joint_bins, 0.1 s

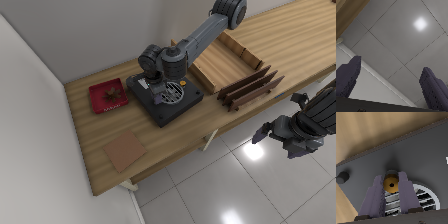R joints 15 -2 19 75 71 -83 129, 425 -404 80, 0 0 -100, -62 -79 0, 24. L joints 15 -7 -24 82 -3 -99 28, 483 35 162, 0 0 -100, 0 100 0, 94. Torso joints 639. Base. Camera 764 -181 628, -46 -23 -85, -43 90 -1

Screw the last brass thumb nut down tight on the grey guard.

129 127 129 128 129 129 130 92 128 128 128 128 128 128 128 255 128 128 128 128
